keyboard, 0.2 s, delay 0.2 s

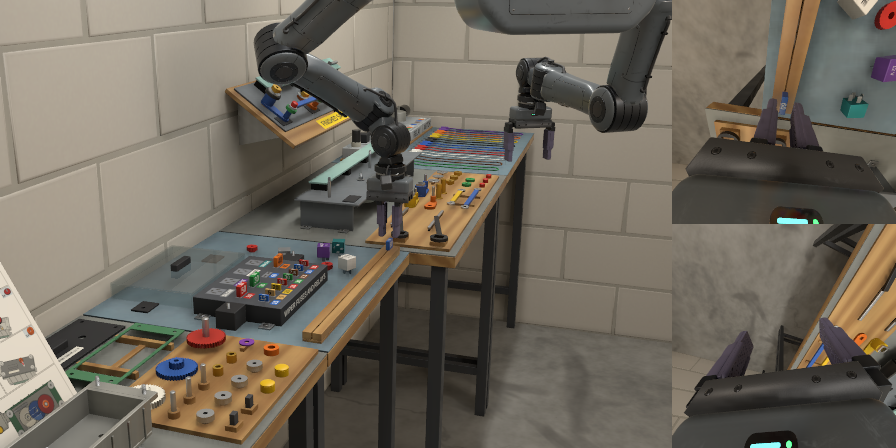R 486 435 2040, 0 100 0, -98 0 -21, 94. L 119 549 1762, 0 100 -1, -94 1 34, 22. Base. Camera 610, 0 29 96, 100 0 0

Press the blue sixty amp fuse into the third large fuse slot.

L> d1 f14 w1
